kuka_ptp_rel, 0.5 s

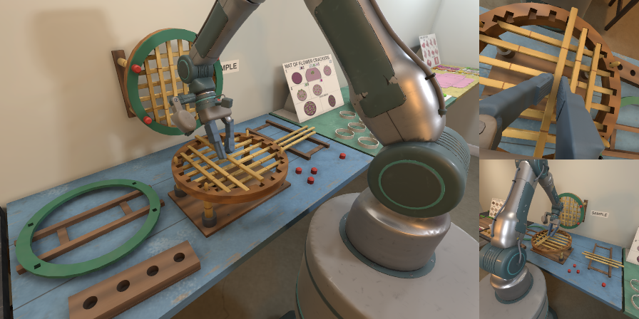R joints -16 34 101 6 75 6, 438 147 149, -51 -4 -86, -11 99 3, 12. Torso joints 160. Base. Camera -91 427 516, 71 -45 -54, -53 -85 0

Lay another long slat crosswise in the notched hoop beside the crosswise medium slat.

PTP_REL {A1 0.13, A2 0.34, A3 0.62, A4 0.09, A5 -1.38, A6 -0.90}
GRIP(0.0)
